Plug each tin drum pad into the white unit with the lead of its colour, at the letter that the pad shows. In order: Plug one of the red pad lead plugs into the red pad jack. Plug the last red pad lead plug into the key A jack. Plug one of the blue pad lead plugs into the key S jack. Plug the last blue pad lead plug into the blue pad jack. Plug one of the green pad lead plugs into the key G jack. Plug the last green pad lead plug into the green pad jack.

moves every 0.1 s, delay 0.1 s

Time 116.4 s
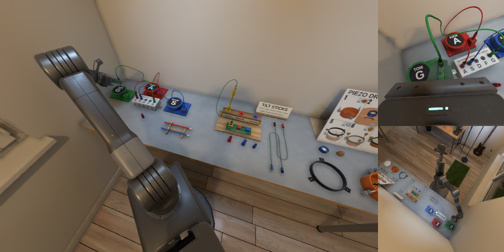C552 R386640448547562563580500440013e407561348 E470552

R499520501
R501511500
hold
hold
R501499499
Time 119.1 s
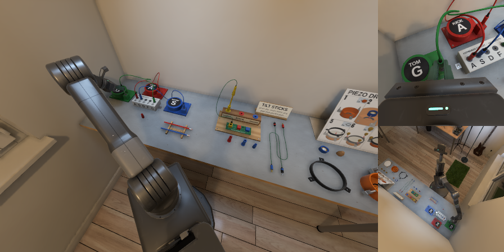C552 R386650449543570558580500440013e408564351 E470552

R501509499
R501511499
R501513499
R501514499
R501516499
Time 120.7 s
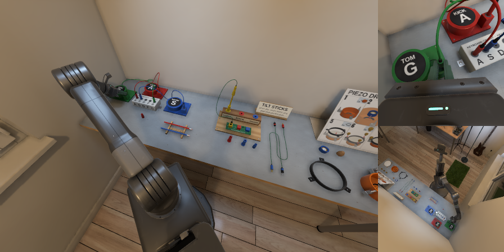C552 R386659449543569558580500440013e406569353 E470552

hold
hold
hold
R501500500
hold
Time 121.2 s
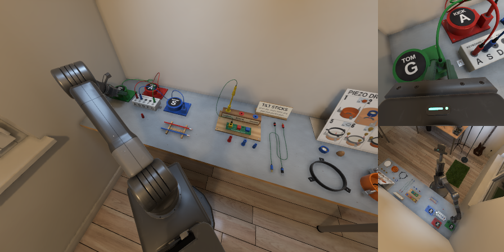C552 R386658449543569558580500440025e406568353 E470552

hold
R497492494
R492482487
R486469478
R483459473499500501500
R485451472495500503500
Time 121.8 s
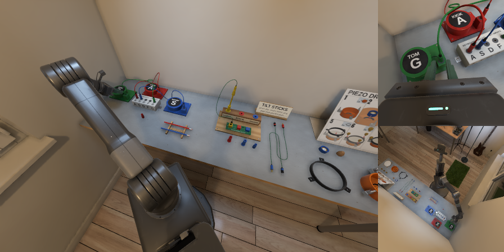C552 R381646441542570558580500440025e406560345 E470552

R488448475492500506540
R491446479490500508540
R494446482489500508540
R498450486490500507536
R501458490492501506500
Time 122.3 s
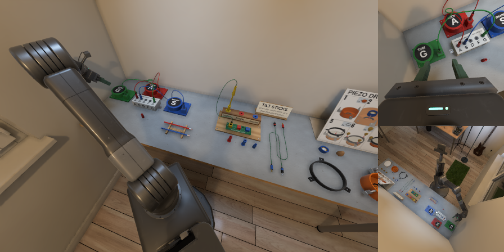C552 R376619430532583545580501441065e412544336 E470552

R502472495495501503500
R502485498497500502500
hold
R502498499500500500500
hold
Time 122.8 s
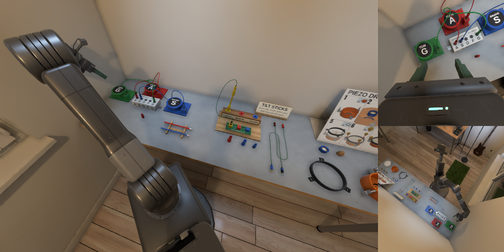C552 R376611429529587540580500440071e415541335 E470552

R501499499
hold
hold
hold
hold
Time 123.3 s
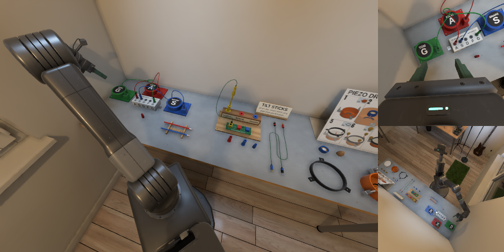C552 R376611429530587540580500440071e415541335 E470552

hold
hold
hold
hold
hold
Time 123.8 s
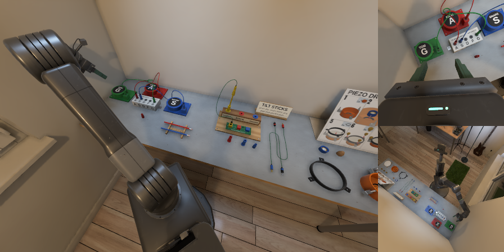C552 R376611429530587540580500440071e415541335 E470552

done
